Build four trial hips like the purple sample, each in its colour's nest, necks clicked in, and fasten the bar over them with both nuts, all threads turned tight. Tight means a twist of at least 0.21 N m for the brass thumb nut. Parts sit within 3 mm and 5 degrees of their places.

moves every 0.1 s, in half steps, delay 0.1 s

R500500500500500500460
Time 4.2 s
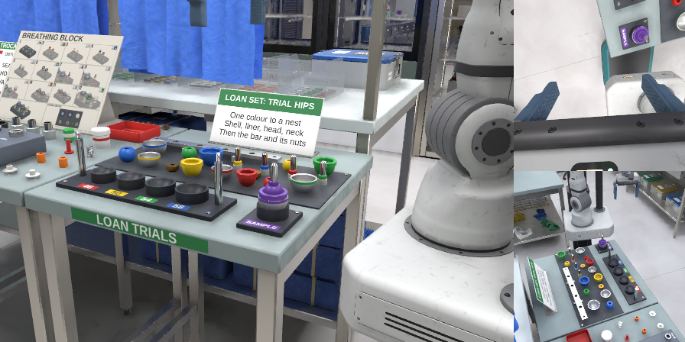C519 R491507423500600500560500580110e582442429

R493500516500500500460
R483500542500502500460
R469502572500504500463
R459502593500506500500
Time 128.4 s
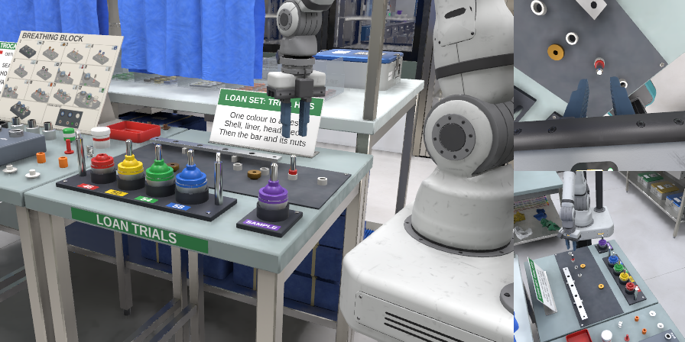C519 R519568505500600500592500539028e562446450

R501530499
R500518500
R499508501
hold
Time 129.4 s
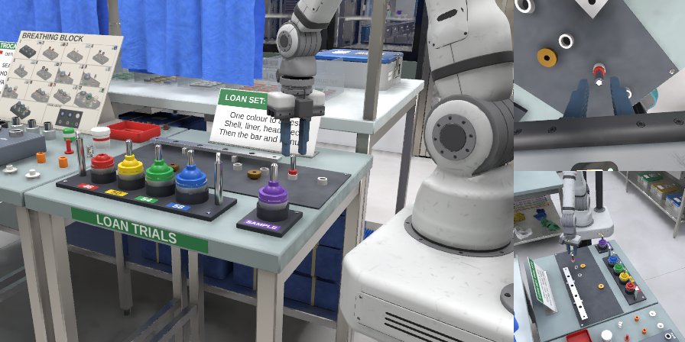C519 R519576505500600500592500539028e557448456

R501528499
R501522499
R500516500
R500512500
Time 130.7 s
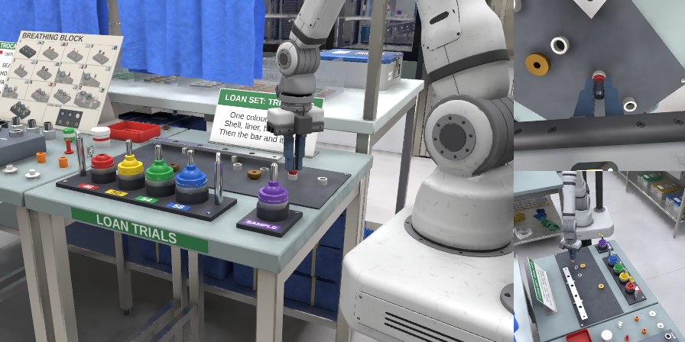C519 R519584505500600500592500539011e553451461

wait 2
R499482501
R494462500
R473444497
R449438493
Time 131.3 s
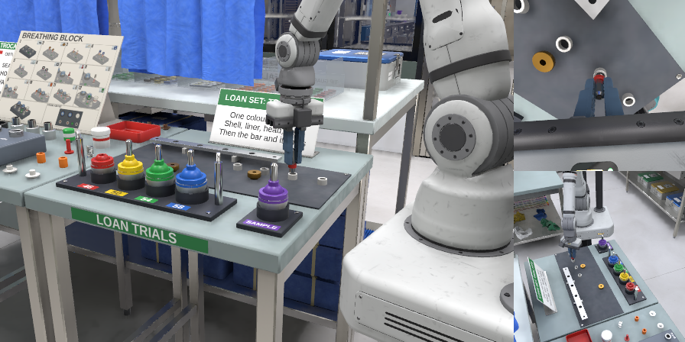C519 R518579505500600500592500538011e555450459

R420446492
R405460491
R395476490
R393484488499500501500
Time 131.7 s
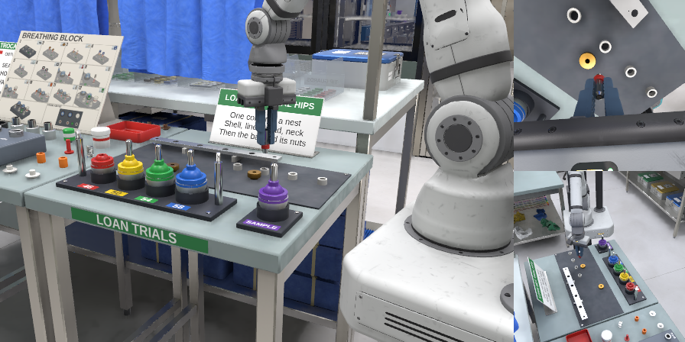C519 R502568503501600500592499538011e553449455

R393488488
R393492488
R393496488
R393498488
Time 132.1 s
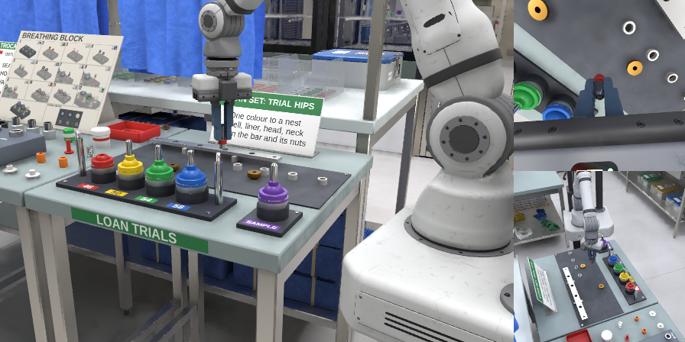C519 R479566500500600500592500539011e542453456

R393498488
R393500488
R393500488
R393500488
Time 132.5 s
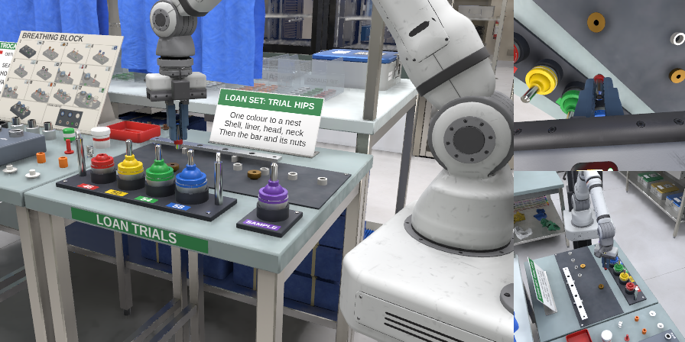C519 R457566498501600500592500539011e528460458

R393500488
R396500488
R402500488
R412500489
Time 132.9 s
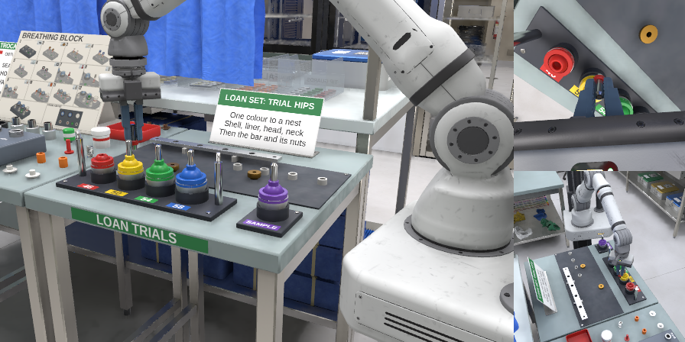C519 R435566495501600500592500539011e514472460

R433500492
R456502497
R477502498
R489504498
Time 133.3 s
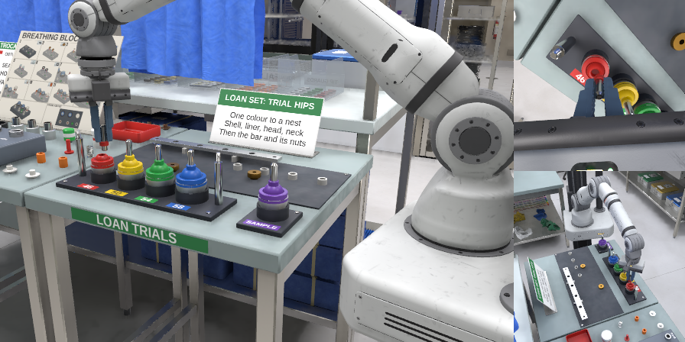C519 R422566494500600500592500539011e505482460

R496504499
hold
hold
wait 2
R501506499
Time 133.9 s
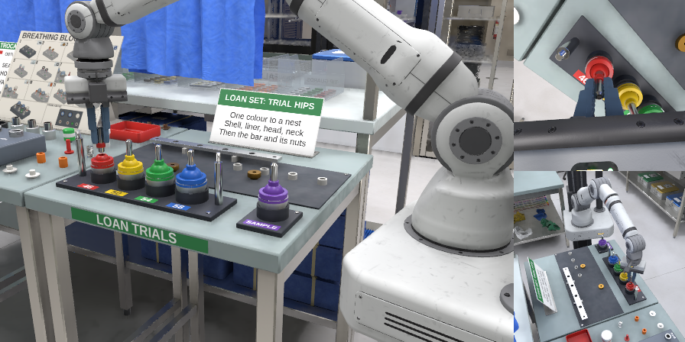C519 R421567494500600500592500539011e503483460

R503512500
R501516499
R501514499
R501514499
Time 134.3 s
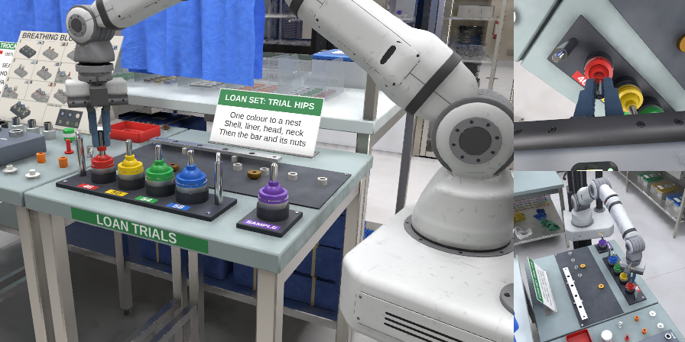C519 R421569494500600500592500539011e503484460

R500514500
R500514500
R501514499
R501520499
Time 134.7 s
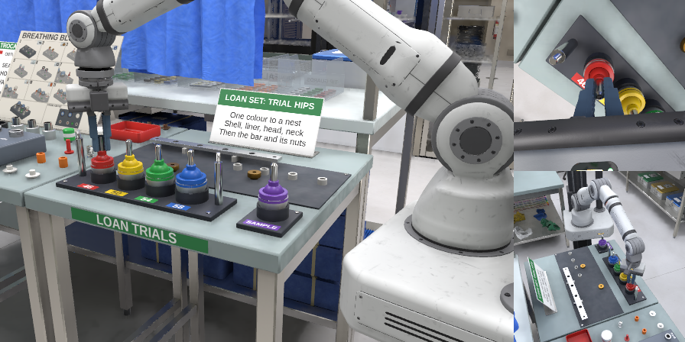C519 R421571494500600500592500539011e503484461

R501524499
R501528499
R501530499
hold
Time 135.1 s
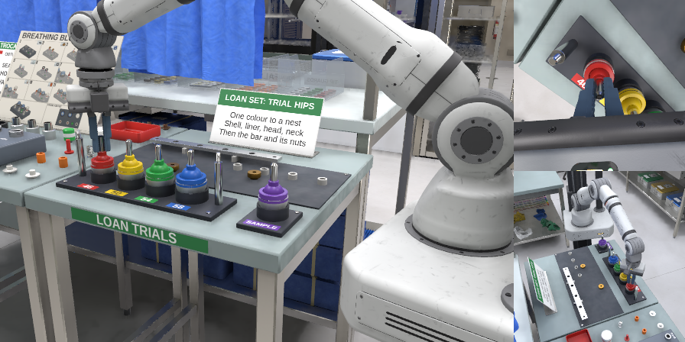C519 R421571494499600501592501539011e503484461

hold
R501514499
R501502499499500499513
R501500499
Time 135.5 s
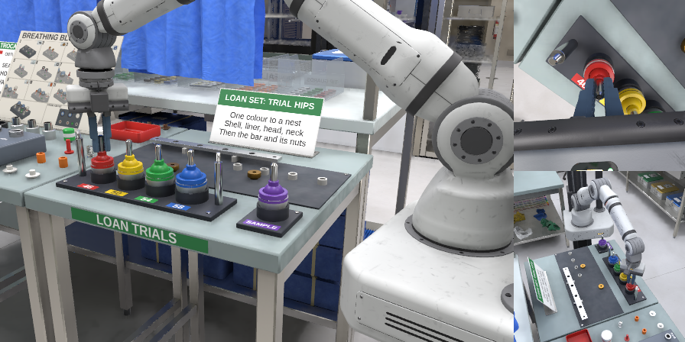C519 R421571494499600500592501539011e503484461

R501500499
hold
hold
hold
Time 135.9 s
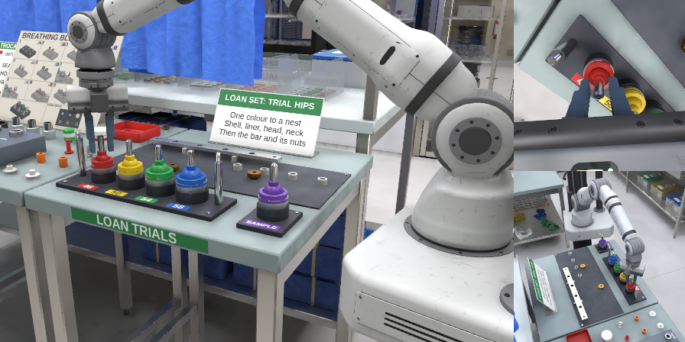C519 R421571494499600500592501539024e503484460

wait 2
R500472500500500500518
R501442501
R507412507500496500500
R516402515500490500500
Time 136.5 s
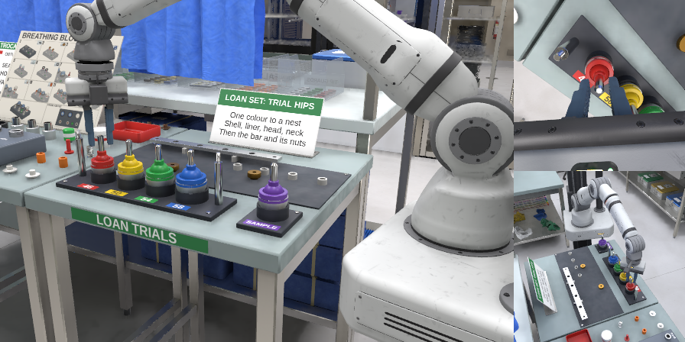C519 R421566494499600500592501539028e504482460

R535410536500486500500
R556430555501482499500
R572456570500480497500
R576478577499478499500
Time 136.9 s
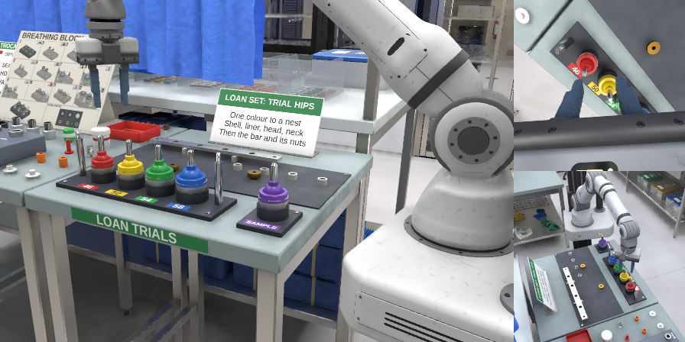C519 R428548501499600500588500547042e511475461

R579492579500476500500
R579498579500474500500
R581498578501474499500
R581500581501474499500
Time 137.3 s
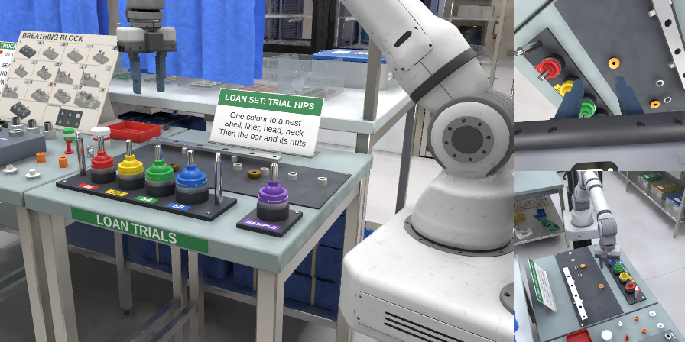C519 R444545517499600500579501562042e521470467

R581504581500472500500
R579514576500472500500
R573534571501474499500
R563558561501476499500
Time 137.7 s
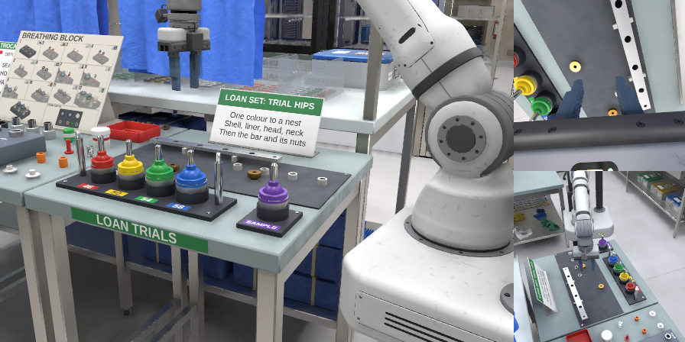C519 R461546533499600499565501576042e529467474

R547582546501478499500
R532598533500478500500
R518602516500482500500
R509598508500486500500
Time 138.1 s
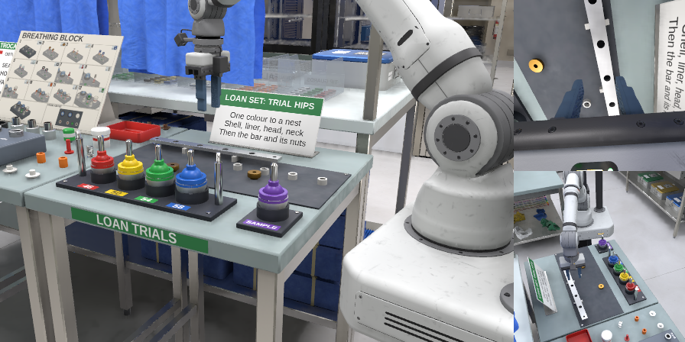C519 R471562544500600500551500586042e531471481

R501576501501490499500
R500552500501492499500
R500532500
R500518500
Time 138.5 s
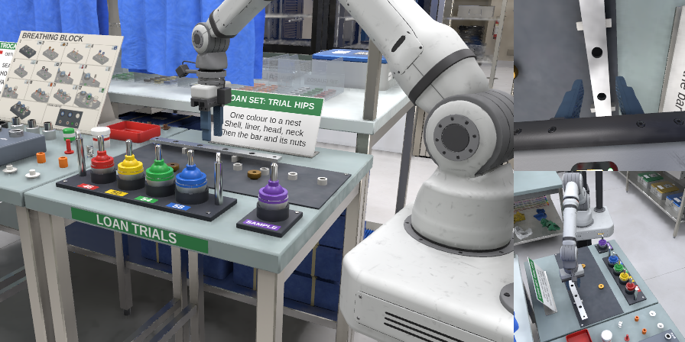C519 R472578545500600500544500590042e527476485

R500508500
hold
hold
hold
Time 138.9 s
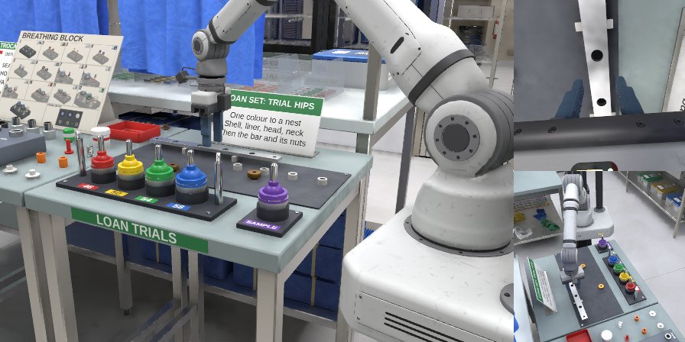C519 R472581545500600500543500590042e527477486

R501508499
R501516499
R501522499499500501500
R500518500
R500514500
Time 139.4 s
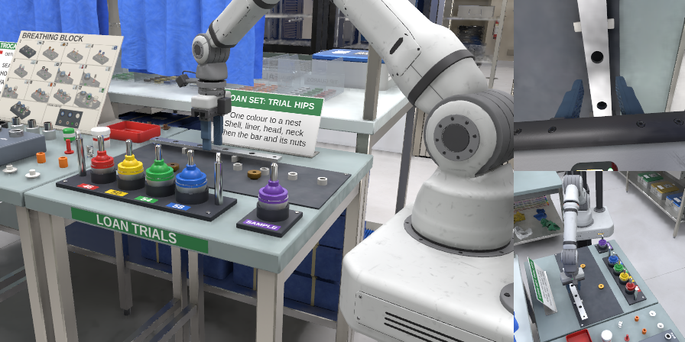C519 R472584545500600500543500590042e526478486

R500508500
hold
hold
R500500500500500500477
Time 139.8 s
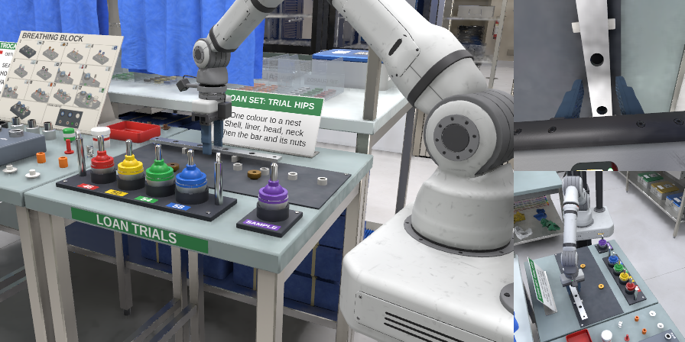C519 R472586545500600499543501590042e526479487

hold
hold
hold
hold
hold
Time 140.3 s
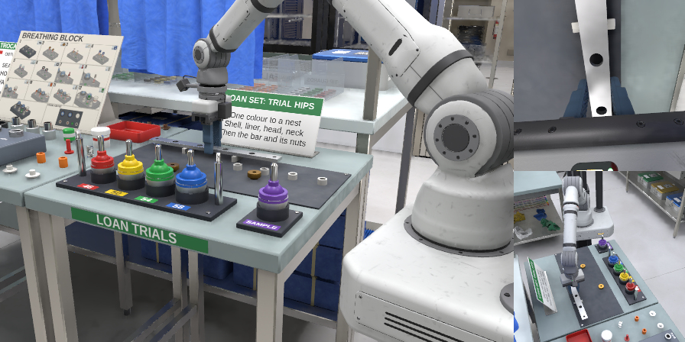C519 R472586545500600499543501590028e526479487

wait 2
R500472497
R498444493
R489416476
R482408458
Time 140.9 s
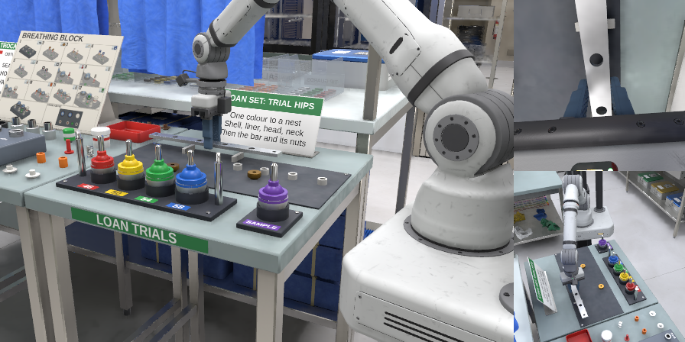C519 R472581544500600499543501590028e527477485

R471416435
R465434418
R460456405
R457472400
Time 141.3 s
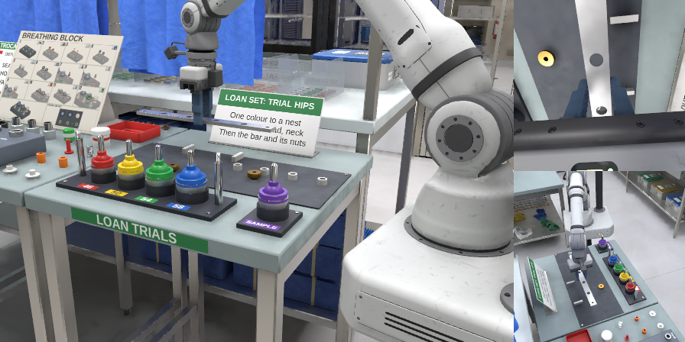C519 R467564532500600500543500590028e529468475

R454486397500500500500
R452494396
R455498395
R455498395
